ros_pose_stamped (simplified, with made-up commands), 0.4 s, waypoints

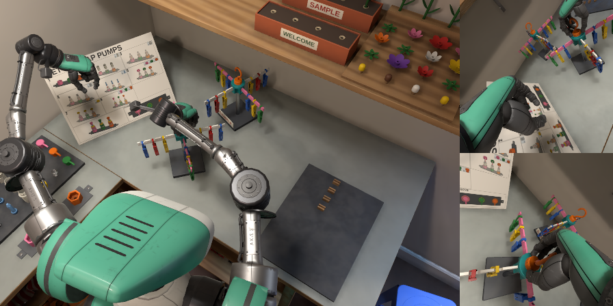R 585 186 205, 1 0 -100, 100 4 1, 26, tips 15 26 124, 22 67 126, 4 66 125, -13 59 122, -27 61 110. L 576 499 291, 0 -1 -100, -71 71 -1, 9, tips 15 -30 124, 15 -65 126, 7 -43 74, -10 -41 66, -22 -39 60. Base. Camera -103 -246 1181, 54 20 -82, 35 -94 0
right_pose: {position: {x: 0.5854, y: 0.1860, z: 0.2051}, orientation: {x: 0.693, y: 0.721, z: 0.003, w: 0.002}}
right_gripper: {position: 0.0259}
right_thumb: {thumb_x: 0.0146, thumb_y: 0.0255, thumb_z: 0.1245}
right_index: {index_x: 0.0215, index_y: 0.0669, index_z: 0.1264}
right_middle: {middle_x: 0.0043, middle_y: 0.0660, middle_z: 0.1253}
right_ring: {ring_x: -0.0127, ring_y: 0.0590, ring_z: 0.1216}
right_little: {little_x: -0.0273, little_y: 0.0614, little_z: 0.1097}
left_pose: {position: {x: 0.5762, y: 0.4989, z: 0.2911}, orientation: {x: -0.382, y: 0.924, z: -0.003, w: 0.000}}
left_gripper: {position: 0.0094}
left_thumb: {thumb_x: 0.0153, thumb_y: -0.0297, thumb_z: 0.1245}
left_index: {index_x: 0.0149, index_y: -0.0650, index_z: 0.1258}
left_middle: {middle_x: 0.0066, middle_y: -0.0432, middle_z: 0.0739}
left_ring: {ring_x: -0.0099, ring_y: -0.0407, ring_z: 0.0662}
left_little: {little_x: -0.0216, little_y: -0.0387, little_z: 0.0596}
base: {forward: 0.0000, left: 0.0000, turn_left: 0.000}

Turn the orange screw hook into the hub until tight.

right_pose: {position: {x: 0.5857, y: 0.1849, z: 0.2048}, orientation: {x: 0.408, y: 0.913, z: 0.001, w: 0.000}}
right_gripper: {position: 0.0374}
right_thumb: {thumb_x: 0.0146, thumb_y: 0.0205, thumb_z: 0.1239}
right_index: {index_x: 0.0215, index_y: 0.0727, index_z: 0.1254}
right_middle: {middle_x: 0.0043, middle_y: 0.0715, middle_z: 0.1253}
right_ring: {ring_x: -0.0127, ring_y: 0.0720, ring_z: 0.1216}
right_little: {little_x: -0.0268, little_y: 0.0729, little_z: 0.1097}
left_pose: {position: {x: 0.5759, y: 0.4979, z: 0.2917}, orientation: {x: -0.378, y: 0.926, z: -0.004, w: 0.001}}
left_thumb: {thumb_x: 0.0156, thumb_y: -0.0295, thumb_z: 0.1244}
left_index: {index_x: 0.0147, index_y: -0.0639, index_z: 0.1258}
left_middle: {middle_x: 0.0065, middle_y: -0.0434, middle_z: 0.0737}
left_ring: {ring_x: -0.0100, ring_y: -0.0407, ring_z: 0.0647}
left_little: {little_x: -0.0211, little_y: -0.0392, little_z: 0.0593}
base: {forward: -0.0004, left: -0.0002, turn_left: 0.000}
